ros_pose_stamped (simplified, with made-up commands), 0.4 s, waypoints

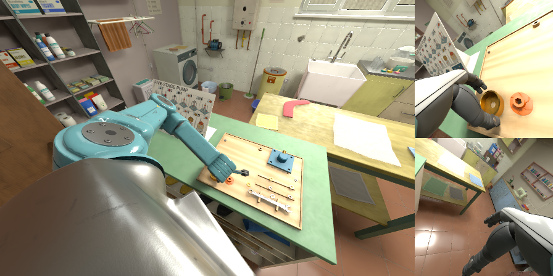R 371 -450 1142, 0 0 -100, 97 -24 0, 96, tips 15 -12 123, 21 106 124, 4 106 125. L 329 312 901, 0 0 -100, -46 -89 0, 67, tips 15 -6 125, 24 -87 126, 6 -88 125. Base. Head 53 45. Camera 90 65 1457, 43 57 -70, 80 -60 0
right_pose: {position: {x: 0.3708, y: -0.4501, z: 1.1422}, orientation: {x: -0.789, y: -0.615, z: 0.002, w: 0.000}}
right_gripper: {position: 0.0960}
right_thumb: {thumb_x: 0.0150, thumb_y: -0.0120, thumb_z: 0.1231}
right_index: {index_x: 0.0212, index_y: 0.1056, index_z: 0.1243}
right_middle: {middle_x: 0.0040, middle_y: 0.1063, middle_z: 0.1253}
left_pose: {position: {x: 0.3295, y: 0.3121, z: 0.9007}, orientation: {x: 0.971, y: -0.239, z: 0.001, w: 0.000}}
left_gripper: {position: 0.0672}
left_thumb: {thumb_x: 0.0150, thumb_y: -0.0055, thumb_z: 0.1245}
left_index: {index_x: 0.0241, index_y: -0.0874, index_z: 0.1255}
left_middle: {middle_x: 0.0061, middle_y: -0.0880, middle_z: 0.1254}
base: {forward: 0.0000, left: 0.0000, turn_left: 0.000}
head: {pan: 0.922, tilt: 0.779}

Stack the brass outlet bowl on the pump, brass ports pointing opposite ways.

right_pose: {position: {x: 0.3705, y: -0.4501, z: 1.1423}, orientation: {x: -0.789, y: -0.615, z: 0.002, w: 0.000}}
left_pose: {position: {x: 0.3295, y: 0.3121, z: 0.8907}, orientation: {x: 0.972, y: -0.235, z: -0.002, w: -0.001}}
left_gripper: {position: 0.0660}
left_thumb: {thumb_x: 0.0151, thumb_y: -0.0081, thumb_z: 0.1245}
left_index: {index_x: 0.0241, index_y: -0.0851, index_z: 0.1255}
left_middle: {middle_x: 0.0061, middle_y: -0.0856, middle_z: 0.1254}
base: {forward: 0.0001, left: -0.0003, turn_left: 0.000}
